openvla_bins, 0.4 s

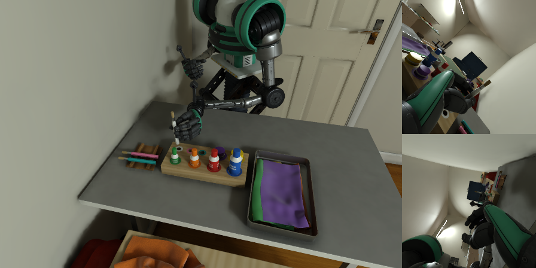R 1 -316 1112, 70 -5 -71, -54 61 -57, 18, tips 15 30 125, 21 63 125, 4 63 125, -13 63 121, -28 66 110. L -86 -20 842, -74 40 -55, -67 -33 66, 7, tips 16 -35 124, 21 -58 125, 4 -56 125, -13 -55 121, -28 -54 109. Base. Camera 630, 1 -79 -61

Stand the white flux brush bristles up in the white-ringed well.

128 128 128 128 128 128 48 128 128 128 128 128 128 128 128 128 128 128 128 128 128 128 134 138 133 126 119 134 0 128 128 128 128 128 128 128 128 128 128 128 128 128 128 128 128 128 128
